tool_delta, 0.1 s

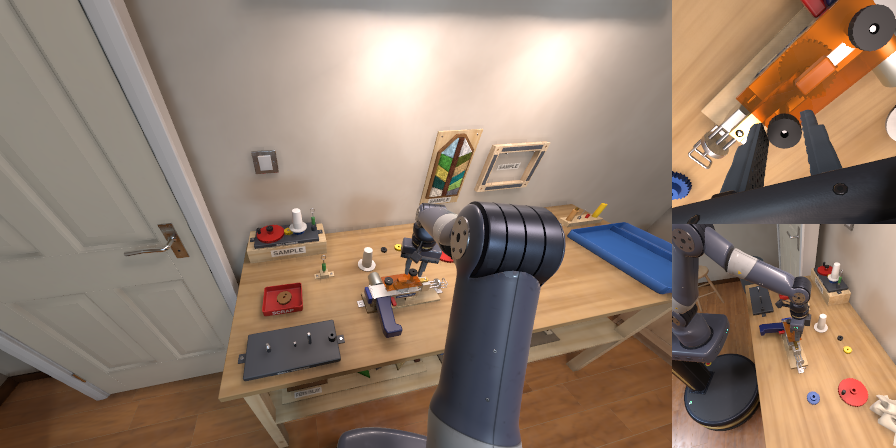R 259 571 508, -1 100 1, -97 -1 25, 31. Base. Camera 1501, 0 59 81, 100 0 0

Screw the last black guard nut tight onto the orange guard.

R500500500501501441500
